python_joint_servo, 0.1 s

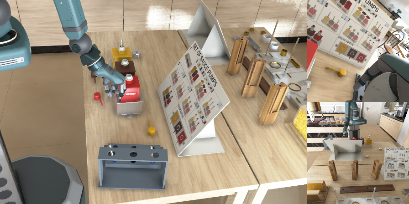R joints 43 30 137 -24 1, 386 -284 973, 1 1 -100, 72 -70 0, 12, tips 15 28 124, 15 66 125, 7 43 74. Torso joints 759. Base. Camera 24 -1144 1723, 41 65 -64, 88 -48 7
arm.servo_j([0.753, 0.522, 2.395, -0.425, 0.021])
arm.gripper.move(0.012)
arm.move_thumb(0.015, 0.028, 0.124)
arm.move_index(0.015, 0.066, 0.125)
arm.move_middle(0.007, 0.043, 0.074)
torso.move(0.759)
base.move(0.000, 0.000, 0.000)

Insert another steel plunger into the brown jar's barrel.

arm.servo_j([0.881, 0.588, 2.332, -0.434, 0.009])
